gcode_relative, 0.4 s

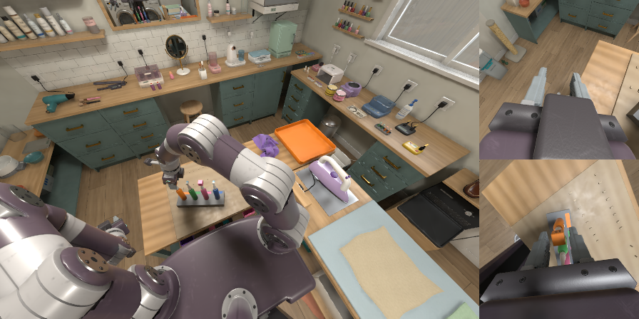R 442 97 216, 9 20 -98, 91 -41 0, 36. L 366 366 216, 71 42 -57, 36 -91 -22, 44. Base. Camera 8 -29 869, 53 -25 -81, -42 -91 0

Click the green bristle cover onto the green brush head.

T1 G91 G1 X-5.6 Y-12.4 Z10.4 A0.0 B0.0 C0.3 S36.0
